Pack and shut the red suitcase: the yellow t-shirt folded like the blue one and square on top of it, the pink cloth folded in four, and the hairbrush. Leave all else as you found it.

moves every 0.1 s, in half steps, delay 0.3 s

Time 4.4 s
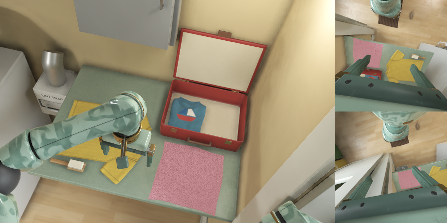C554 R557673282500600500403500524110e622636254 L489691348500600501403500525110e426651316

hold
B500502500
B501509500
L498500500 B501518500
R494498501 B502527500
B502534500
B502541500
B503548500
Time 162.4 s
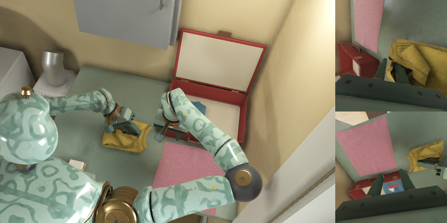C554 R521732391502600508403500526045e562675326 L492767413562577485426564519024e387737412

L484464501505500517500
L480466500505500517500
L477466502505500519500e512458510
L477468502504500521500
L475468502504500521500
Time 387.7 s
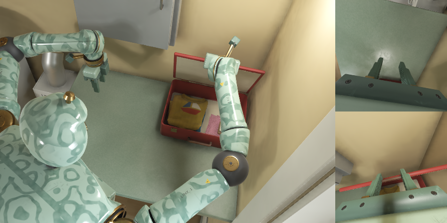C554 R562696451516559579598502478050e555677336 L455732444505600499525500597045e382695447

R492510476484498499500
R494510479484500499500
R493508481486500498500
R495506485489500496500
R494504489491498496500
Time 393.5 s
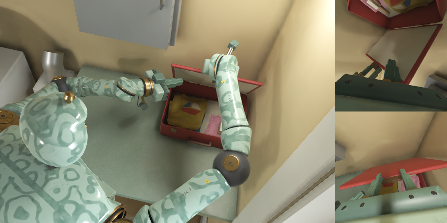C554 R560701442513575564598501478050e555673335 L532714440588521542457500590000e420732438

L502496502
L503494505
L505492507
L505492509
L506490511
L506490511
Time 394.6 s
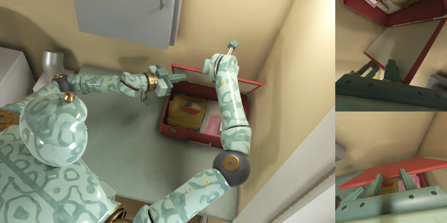C554 R560701442513575564598501478050e555673334 L534712444588521542457500590000e422729438

hold
hold
L498500498
hold
hold
hold
R498498500498500498510
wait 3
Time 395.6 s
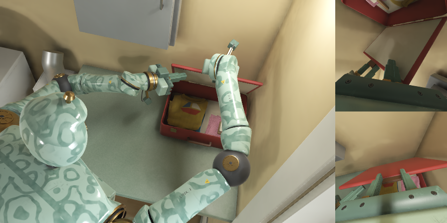C554 R560701442513575564598501478050e555673335 L535712444588521542457500590000e422729438

R500498498500500500515
R499498496
R497494493
R496488489
R497480485500500500503
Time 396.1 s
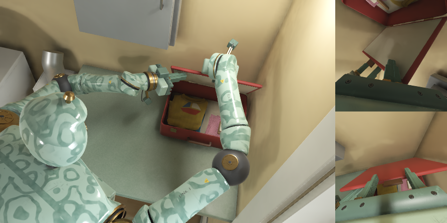C554 R560701442514576564598500479075e554672335 L535712444588521542457500590000e422729438

R495474481
R495468481502500498503
R497466485
R500466490504500499500
R503466492508500499500
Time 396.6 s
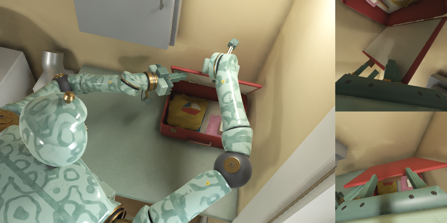C554 R559697439514576564598500479078e555670332 L535712444588521542457500590000e422729438

R507470493511500498503
R509472494511500498500
R507476495508500499500e502490486
R507482497506500499500e502494490
R504488499e499494494
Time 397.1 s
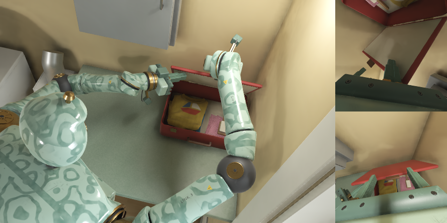C554 R560689436515572568598500478084e556668328 L535712444588521542457500590000e422729438

Re500500500
R498496500
hold
hold
L501500496
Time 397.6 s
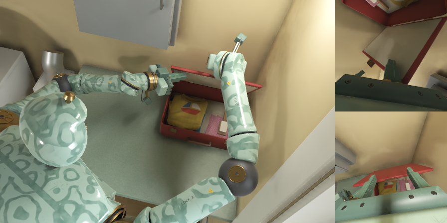C554 R562685436516568571598500478084e556667326 L535712444588521542457500590000e422729438

L503502492500498500500
L506504487
L509506485500498500500
L509508483500498500500
L509508483500496500500
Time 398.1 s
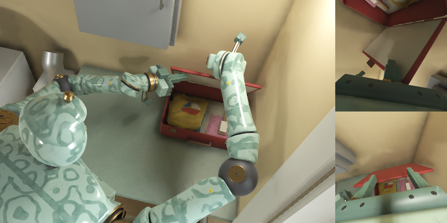C554 R561685436516568571598500478084e556667326 L535712443588521542457500590000e422729438

L511510482
L514512478500496502500
L514514476
L514514476500496500500
L514516476500496500500e523508486
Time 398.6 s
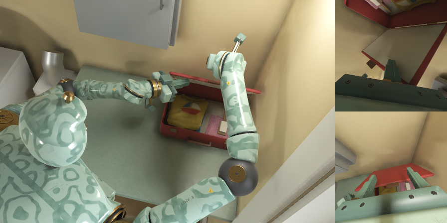C554 R561685436516568571598500478084e556667326 L538715439587521544454500589000e426732435

L517516475500496502500e526508482
L519518473500494502500e526510478
L519520471500494500500
L519520471500494500500
L521520473500494502500
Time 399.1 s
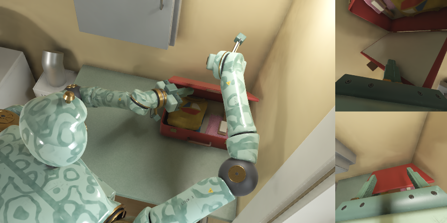C554 R561685436516568571598500478084e556667326 L542719433585523548451500587000e432735430

L521522473498494502500
L519522473500494500500
L517522475500494500500
L514522476500494502500
L512522476498494502500
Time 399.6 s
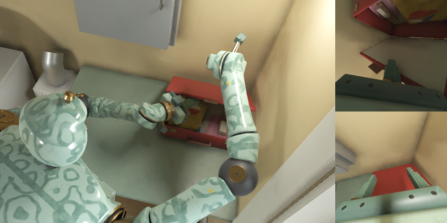C554 R561685436516568571598500478084e556667326 L548725425582524552446500584000e440738423

L512520478500494502500
L510520479500494502500e515504482
L509520481
L507520483498496500500
L505518483498496502500
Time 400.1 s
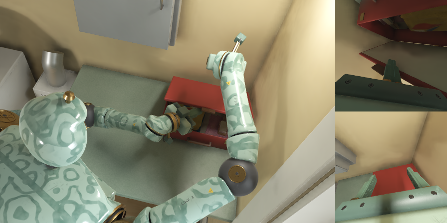C554 R561685436516568571598500478084e556667326 L551731419578525557441500581000e445741415

L505516485500496502500
L504514487500496502500
L504514489
L502512490500498500500
L501510492500498500500
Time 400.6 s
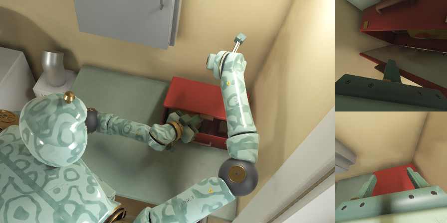C554 R561685436516568571598500478084e556667326 L553737415576527560438500579000e448743410

L501506492500498500500
hold
hold
hold
hold
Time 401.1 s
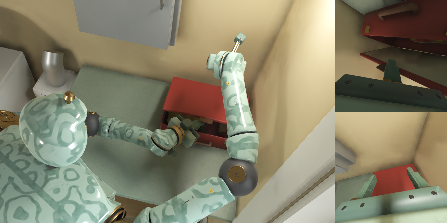C554 R561685436516568571598500478084e556667326 L554739413574527561437500577000e449744407

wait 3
L500500500
L501504496498498502500
L501508494
L502510490
L500510488500498500500
L500512488500496502500
L502516488
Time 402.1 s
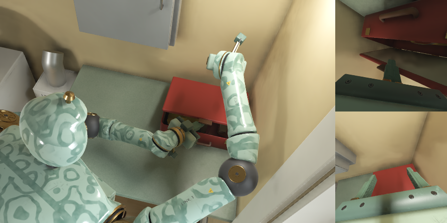C554 R561685436516568571598500478084e556667326 L554741412573528562436500577000e450745406

L502518488498498502500
L500520488498498502500
L500520488497498504500e504500491
L500522490497498504500
L500524490498498502500
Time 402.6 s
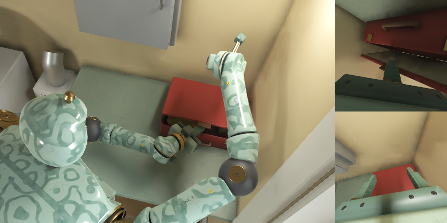C554 R561685436516568571598500478084e556667326 L555745409572530563434500575000e451746403

L498526489498498502500
L497524491498498502500
L499522494498500502500
L499522494498500502500
L499520496
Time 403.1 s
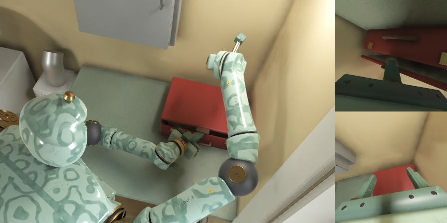C554 R561685436516568571598500478084e556667326 L555752407570533564433500574000e451747400

L499518496500500502500
L499516496
L498516498500500502500
L498512498
L498510500e499498504
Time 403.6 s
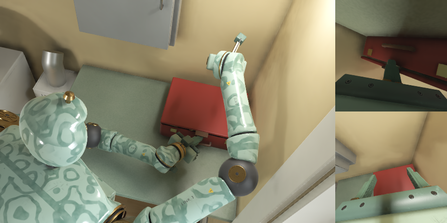C554 R561685436516568571598500478084e556667326 L555758406569535563432500574000e450749398

L498508500
L498504500
L497502495
L493500493
L488500490
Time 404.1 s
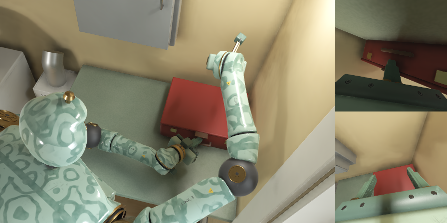C554 R561685436516568571598500478084e556667326 L554761406569535563432500574000e450749398

L484498487
L482498485
L482498485
L482496485
L482492485
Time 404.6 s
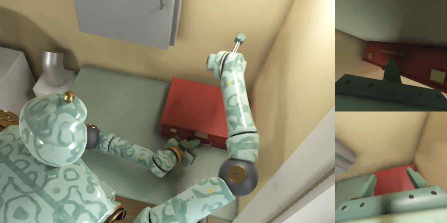C554 R561685436516568571598500478084e556667326 L552761403569535563432500574000e449751397

L484490485
L486488485
L490488490
L493490493e500500502
L497494495e501498504
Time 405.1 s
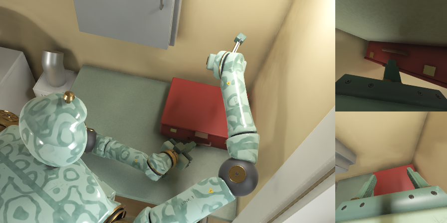C554 R561685436516568571598500478084e556667326 L547760400569536563432500574000e446754396

hold
hold
R498498498500500500503 L494494499498502502510
R496498497 L490488498495502503512
R496498497 L486484498495504505500
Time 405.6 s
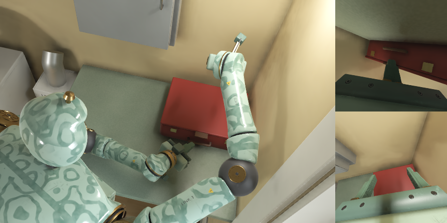C554 R561685436516568571598500478084e556667326 L546758398569536563432500574000e446755396

R497498495498500500500 L482482497497504506509
R495498495 L480480498495504505500
R492498497498498502503 L478478498493504507512
R493498495496498501500 L474476497492506509500
R495498495 L472476499492506509510
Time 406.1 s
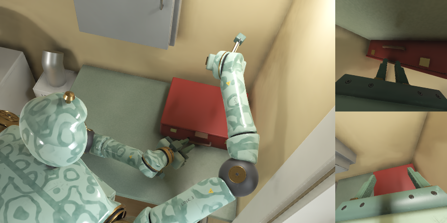C554 R561685435516569571598500478087e556666326 L543755398569540560435500576021e444756396

R493498495498500500500 L467476502492508509500
R493498493496500499503 L465478502494508511507e489506504
R493498493496500501500 L463480504494510511500
R491498492496500501503 L459478505494510513508
R491498494496500501500 L456480506494510513500
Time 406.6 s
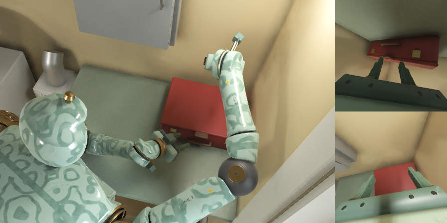C554 R559685434515571569598500479093e556666326 L536749398569550552440500580050e442758396

R491498494496500501500 L455478504494512513507
R491498492496498501500 L452480506493512515500
R491498492496498501504 L452480508493512515508e502508476
R491498492496500501500 L450480507493510515500e508506467
R491498492496500499500 L452482508494510513500e511506461
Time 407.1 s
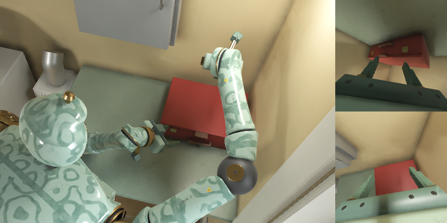C554 R557684432514574566598500479096e555664326 L524743399568561542449498586065e439760395

L469488505496506509500e504496499
R498498498498500500500 L490496500499502504500e495484550
Le490474579
Le487466587
Le486456591
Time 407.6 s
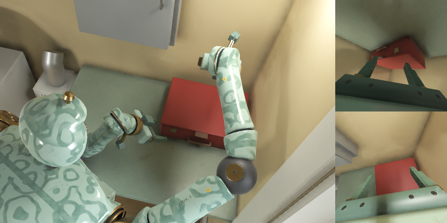C554 R556684431513576564598500480100e554663326 L514739401564569533456497590073e440762390

L498498498e486446591
Le486436589
Le487426583
Le488418577
R498498498500500500503 L496498499498502502508e488416567
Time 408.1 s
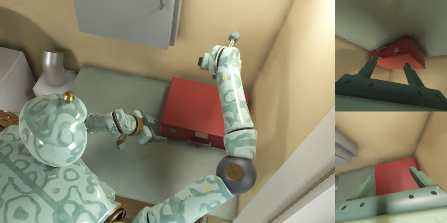C554 R556684431513576564598500480100e554663326 L514740401564569534456497590073e437752412

R496498497 L479494502497506506500e481436551
R493498495498500502500 L460488505494510511510
R491498492496498501500 L448486507494512513500
R491496492496498501503 L448486509494512513506
R491498494496500501500 L450488509494510513500
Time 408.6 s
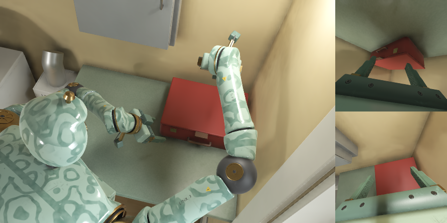C554 R555684431513576563598500480103e554663326 L511739402563571531458497591088e433733431

R491498494496500499500 L450490509494510513506
R493498495496500499500 L452492510494510511500
R493496493 L456494510494510511505
R495498493498500502500 L460494509496508511500e467490514
R495498495498498502504 L462496507496508509503
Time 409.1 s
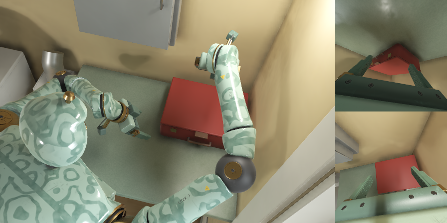C554 R553684429512579560598500481106e553662326 L498736405556580521467498594100e424726439

R496498497 L466498506497506508500
R494498497498500500500 L468498507497506508500
L475498506497504506500
R497498495498500500500 L479498504497504506500
L487500502
